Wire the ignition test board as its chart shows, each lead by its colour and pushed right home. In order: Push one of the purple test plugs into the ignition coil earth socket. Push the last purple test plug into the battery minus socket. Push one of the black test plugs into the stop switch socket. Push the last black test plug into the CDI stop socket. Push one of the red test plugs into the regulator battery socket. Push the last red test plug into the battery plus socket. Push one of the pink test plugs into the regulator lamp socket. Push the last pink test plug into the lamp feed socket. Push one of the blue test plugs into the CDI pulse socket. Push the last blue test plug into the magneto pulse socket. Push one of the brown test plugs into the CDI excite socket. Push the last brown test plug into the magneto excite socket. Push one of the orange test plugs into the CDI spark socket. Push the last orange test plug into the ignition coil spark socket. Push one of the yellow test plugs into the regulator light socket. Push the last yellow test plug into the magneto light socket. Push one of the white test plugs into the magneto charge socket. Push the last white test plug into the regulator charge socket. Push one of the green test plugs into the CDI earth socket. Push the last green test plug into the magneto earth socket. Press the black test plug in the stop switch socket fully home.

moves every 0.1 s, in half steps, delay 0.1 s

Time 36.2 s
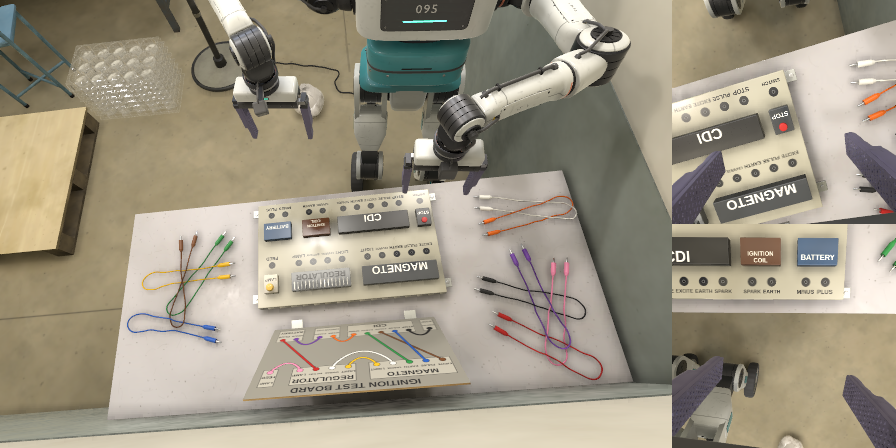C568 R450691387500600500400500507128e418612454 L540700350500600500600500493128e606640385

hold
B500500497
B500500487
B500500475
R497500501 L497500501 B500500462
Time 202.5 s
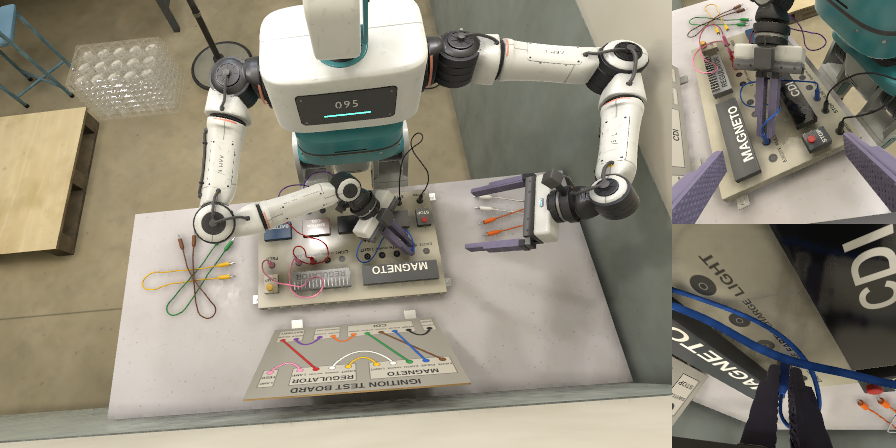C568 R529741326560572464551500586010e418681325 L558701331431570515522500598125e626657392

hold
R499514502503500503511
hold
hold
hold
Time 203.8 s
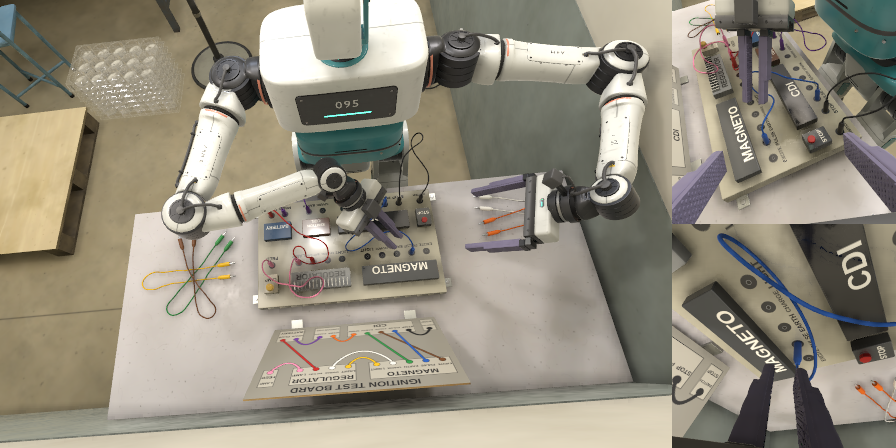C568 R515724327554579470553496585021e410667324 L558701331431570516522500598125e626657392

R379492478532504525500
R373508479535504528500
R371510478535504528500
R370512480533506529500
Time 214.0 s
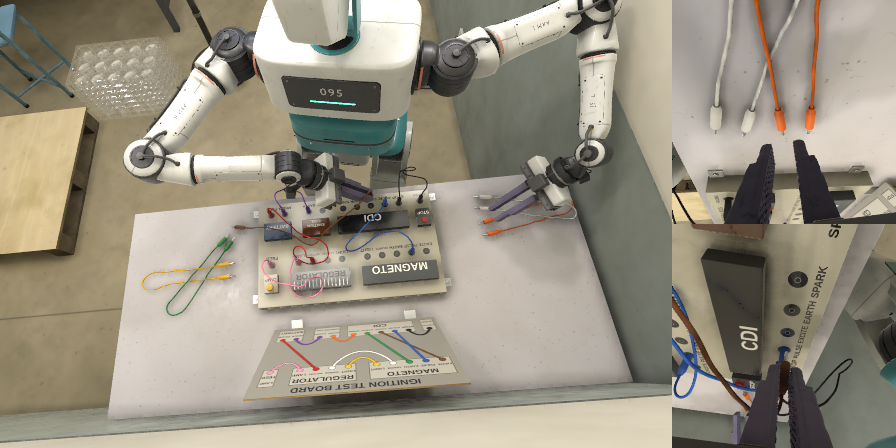C568 R502731362568573505493500600010e382667357 L586742349442579481531500405021e619650427

L500508500
hold
hold
hold
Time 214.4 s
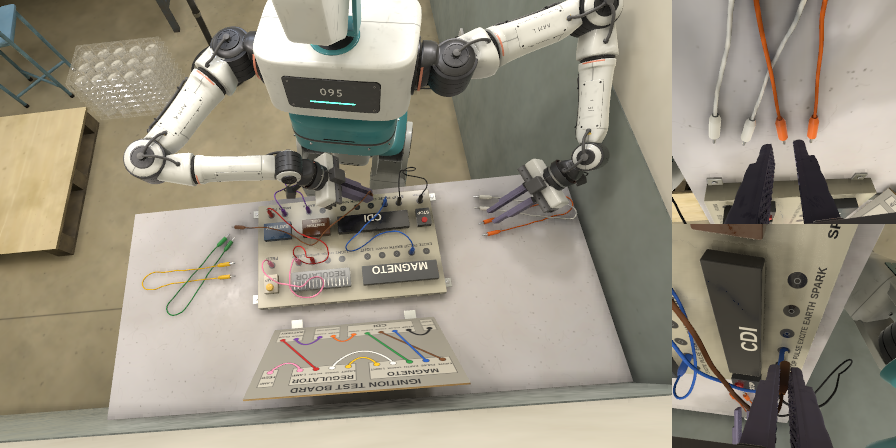C568 R502731362568573505493500600010e382668357 L585744349441579481531500405021e620650425

hold
hold
R499512497
R499524497
R499526497
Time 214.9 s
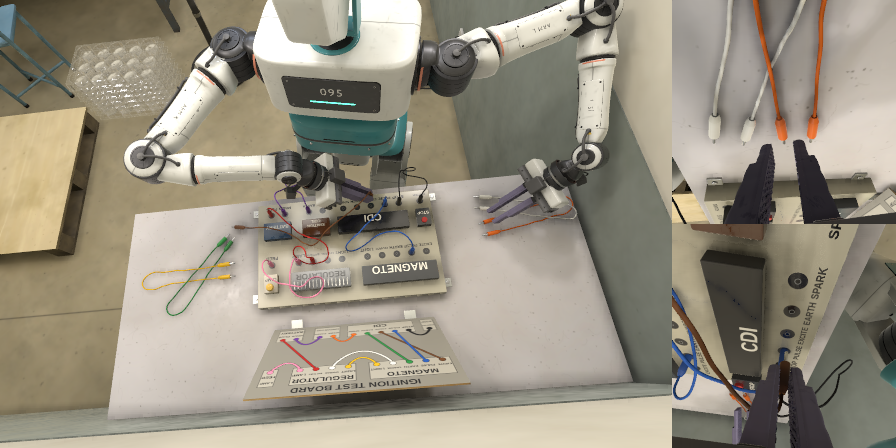C568 R502732362568573505493500600010e382668357 L586744349442579481531500405021e620650425

R499520497
R500516500
R500514500
R500512500
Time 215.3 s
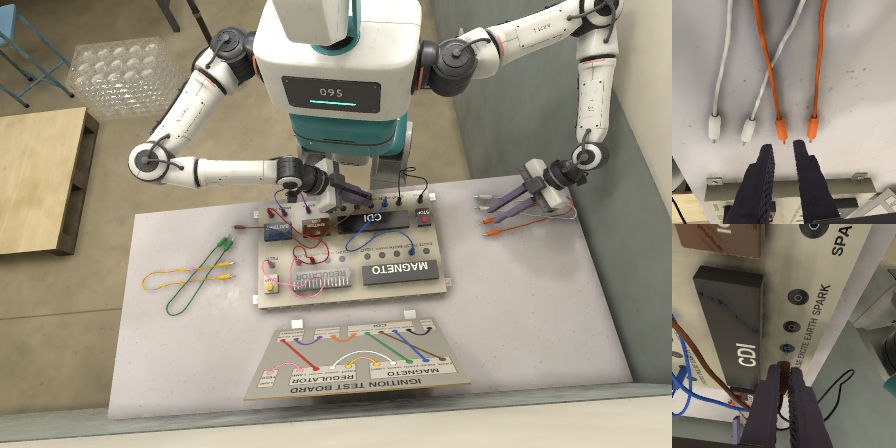C568 R502736361568573505493500600010e383671358 L585744349442579481531500405021e620650425

R500512500
hold
hold
hold
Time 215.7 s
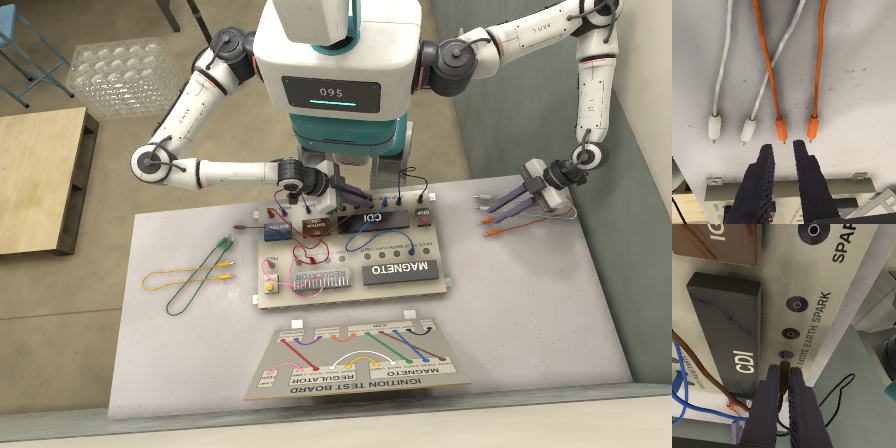C568 R502738361568573505493500600010e383673358 L586744349442579481531500405021e620650425

R498516499499500504500
R496530499
R494538500500500506500
R492544499501502509500
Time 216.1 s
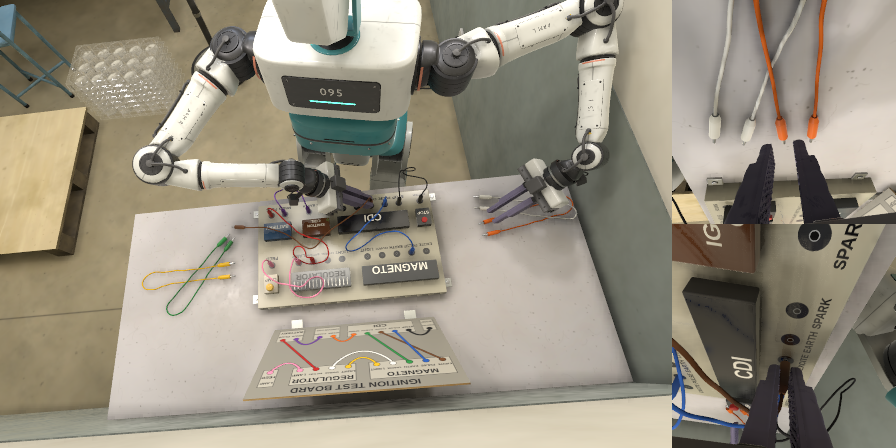C568 R502741361568573505492501600010e383674358 L585744349442579481531500405021e620650425

R492538499
hold
R492538499500500513500
R494536500
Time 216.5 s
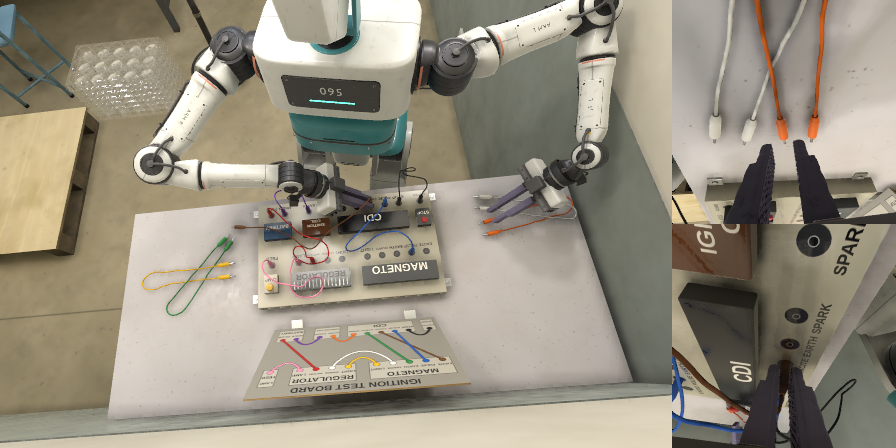C568 R502741361569572504493501600010e382676359 L585744349442579480531499405021e620650425

R496524499501500509500
R498514499502500507500e507496492
R498512499e507496492
R498510499501502504500e508498494
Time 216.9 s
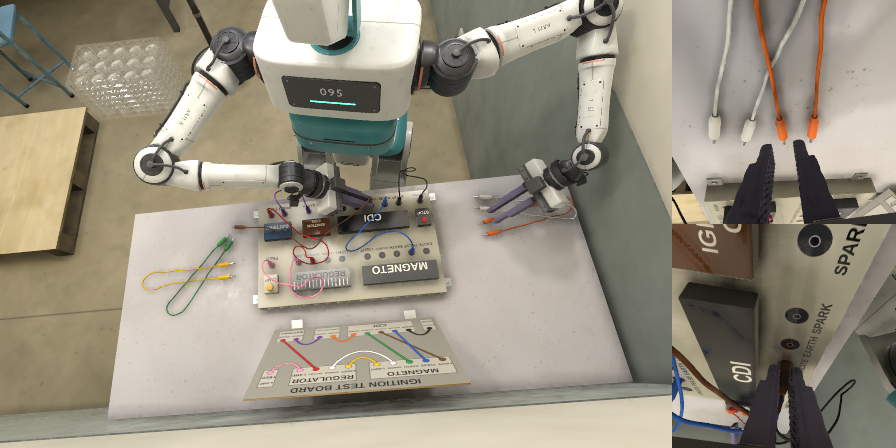C568 R502741361569572505493501600010e383675359 L585744349442579481531500405021e620651425

Re505502497
R498510499501500504500
hold
hold
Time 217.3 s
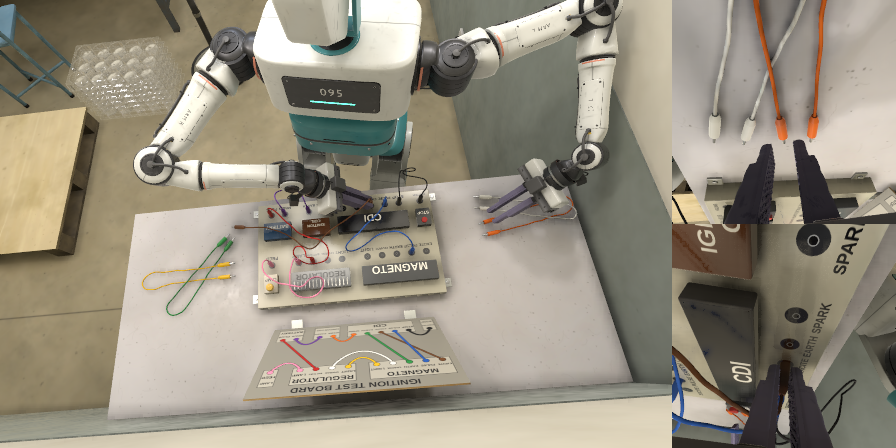C568 R502741361569573505493500600010e383675359 L585744349442579481531500405021e620651426

R498510499501500504511
hold
hold
hold
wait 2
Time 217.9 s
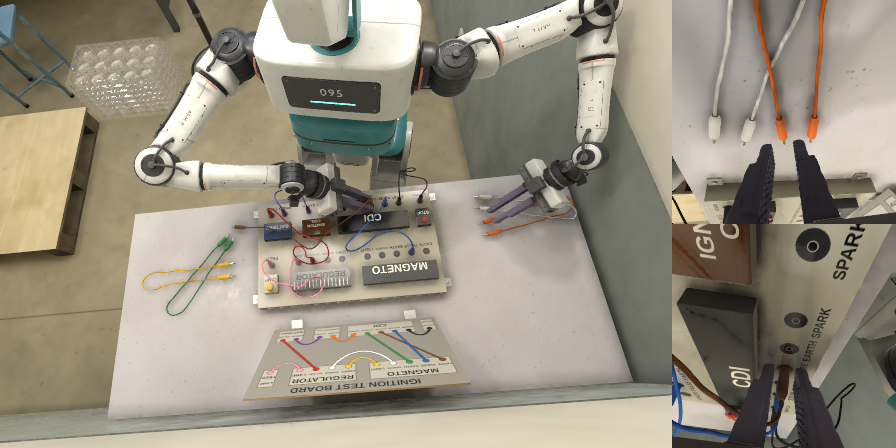C568 R502743361568573505493500600021e383675358 L586744349442579481531500405021e620651425

R498498499500500500500
R492486499
R484468499
R475442498499500502500
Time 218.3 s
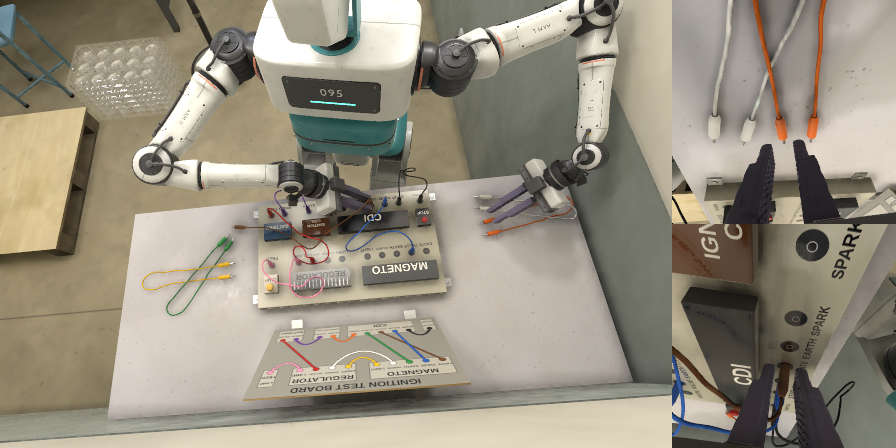C568 R501741361568574505493500600021e383674359 L585744349442579481531500405021e620651425

R471420497501500504500
R466406495503502509500e479414508
R454406494503502516500
R427432492506502529500
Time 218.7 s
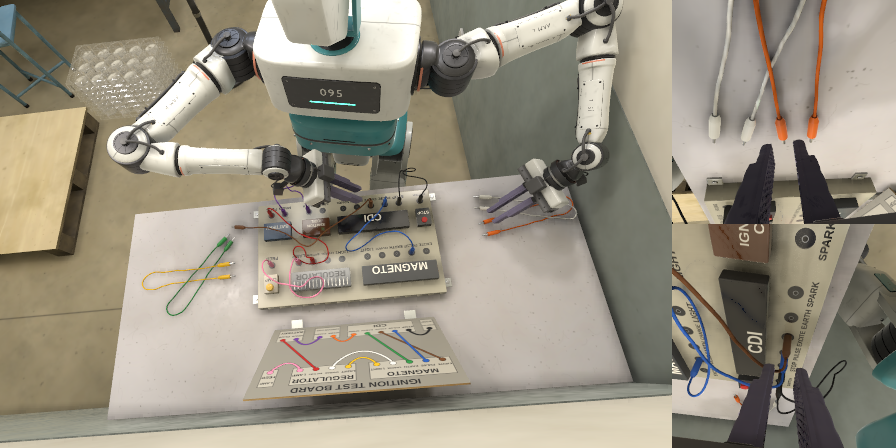C568 R494723360564577505494499600021e377661361 L585744349442579481531500405021e620651425

R399462489508504540500
R381486485508506547500
R373502485507508550500
R369510484507508552500e495460517
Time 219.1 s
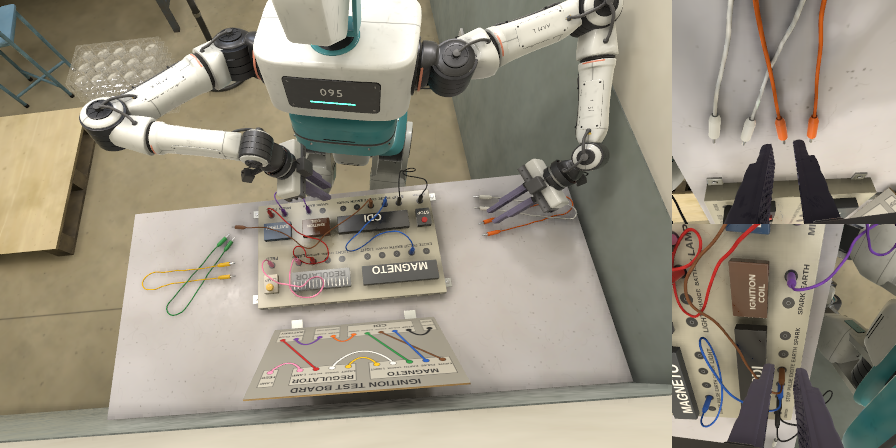C568 R471715358539592507499493600021e372646367 L585744349441579481531500405021e620651425

R368512481505508552500e497462516
R368516481503508551500e500466513
R369520482503510551500
R369522482500510552500
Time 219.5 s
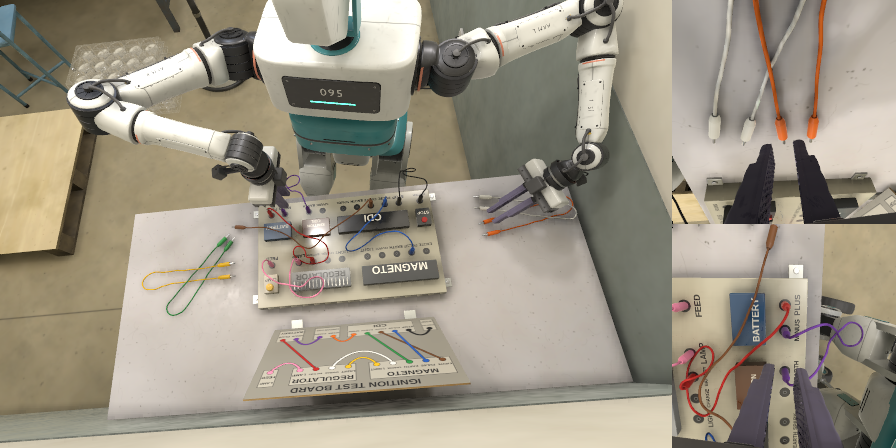C568 R443718354503600508508491599021e371638371 L585744349442579481531500405021e620651425

R369526482500508552500 L500500500
R375528484499508550500
R386530483498508546500e510502488
R412540487497506535500e511506487
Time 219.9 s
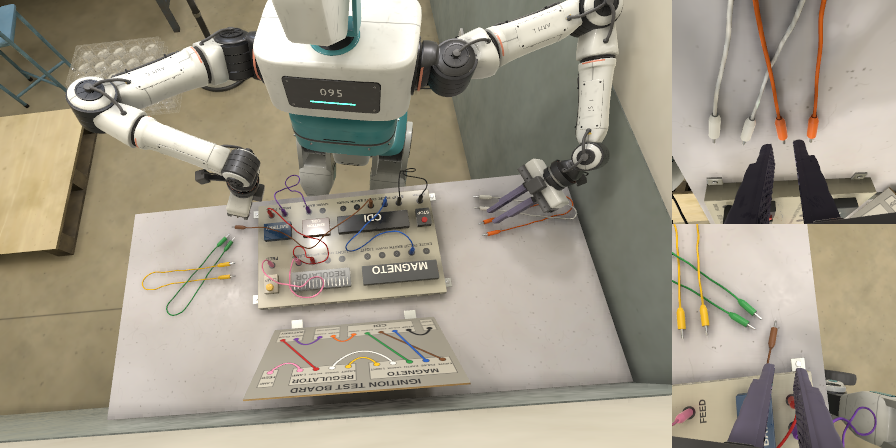C568 R417723351469595510518496598021e371637371 L585744349442579481531500405021e620650425

R442552490497502524500
R470562495498500514500
R490566499
R498558499
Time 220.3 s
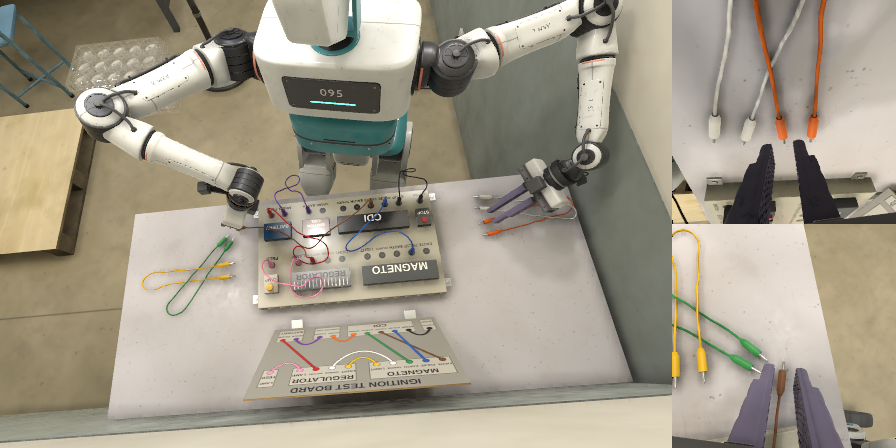C568 R406734349455589509520500598021e373640368 L585744349442579481531500405021e620651426

R500544500
R500524500
R500508500
hold
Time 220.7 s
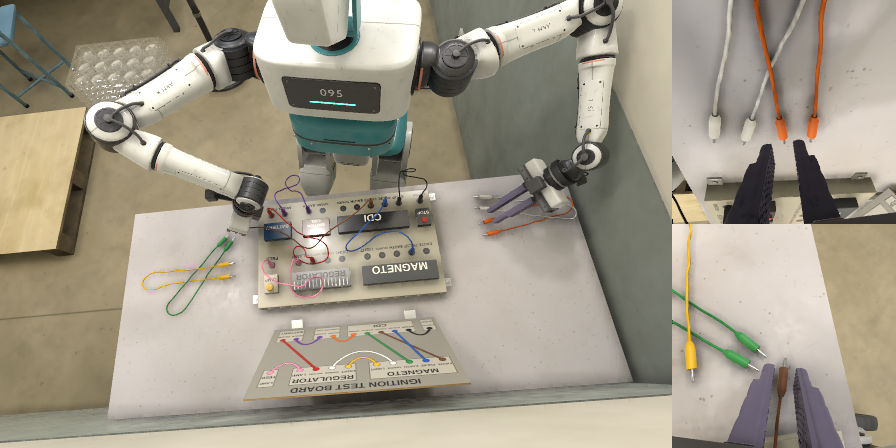C568 R406742349455589509520500598021e374646365 L585744349442579481531500405021e620651426

hold
R502514501501500503500
R504530501502500507500
R502534501
R502528501499500502479
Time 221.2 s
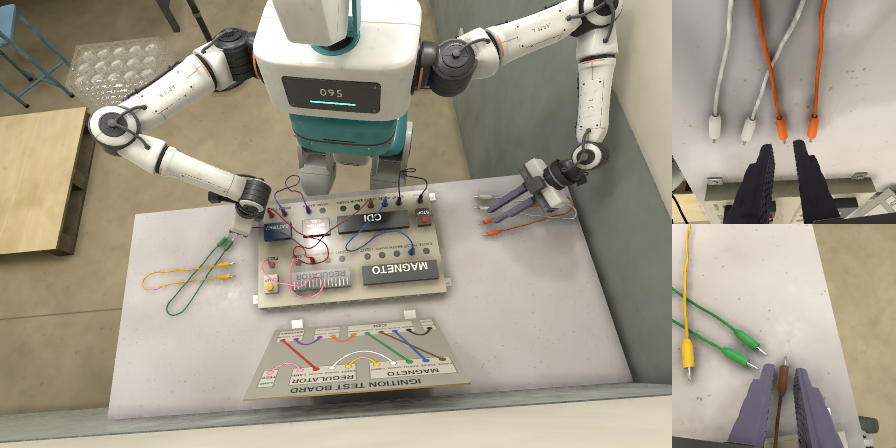C568 R406745350453588510520500598021e376648362 L585744349442579481531500405021e620651426

R500516500
hold
hold
R500498500
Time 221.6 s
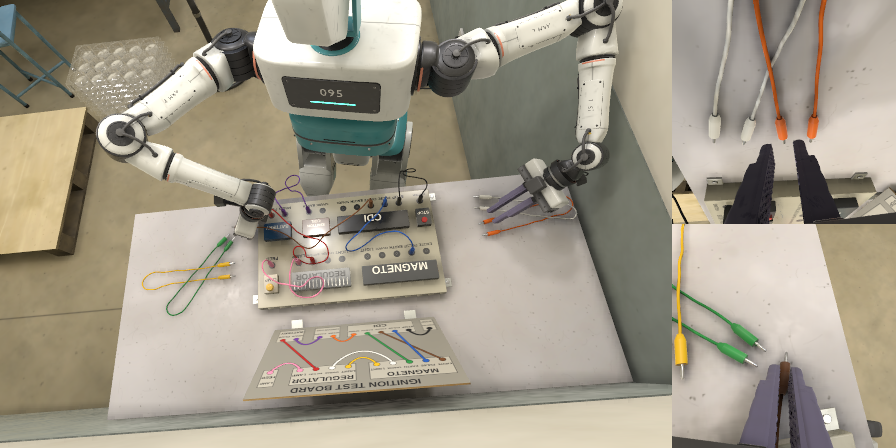C568 R406749350452587510520500598010e377650361 L585744349442579481531500405021e620651426

R500482500
R504464499
R524444497497502497500
R544428493494502494500e513456500
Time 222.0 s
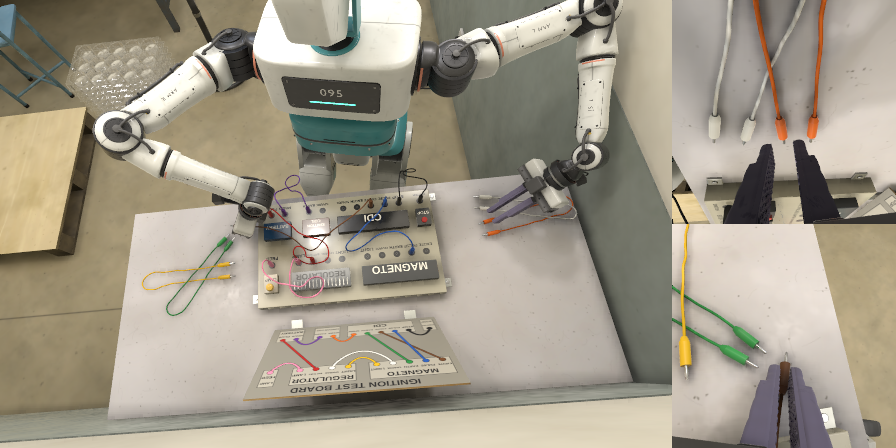C568 R407745350452587509520500598010e377648362 L585744349442579481531500405021e620651426

R564420489490504491500
R580420487489506488500
R591426485486506483500
R598436483485508481500
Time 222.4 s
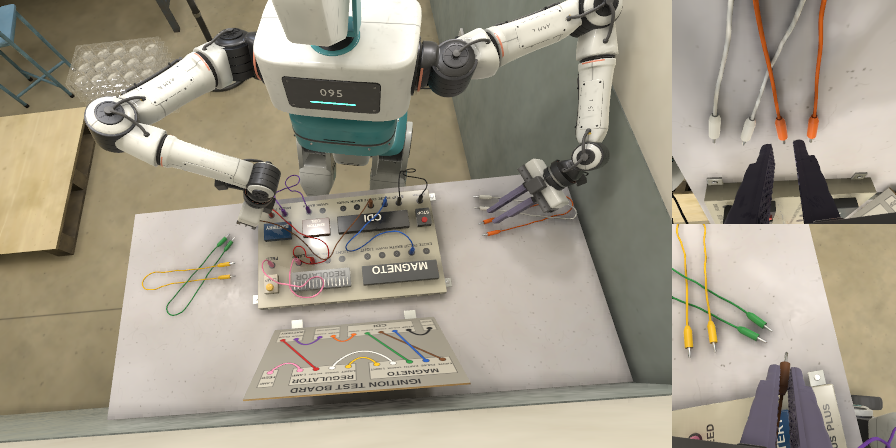C568 R420729347458591504523506597010e380639361 L585744349442579481531500405021e620651426

R606450483484510478500e541470482
R613464481481510475500e546476479
R618480479479510472500e545486477
R622492478479512468500
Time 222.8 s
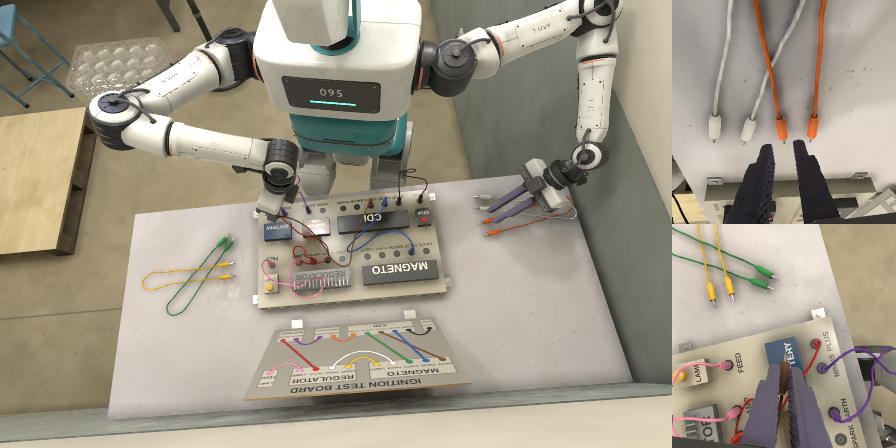C568 R443717343473596494531514594010e389632357 L586744349442579481531500405021e620650426

R625496477479512466500
R625494477481512467500
R624494478481512467500
R624494478482512465500e552506481
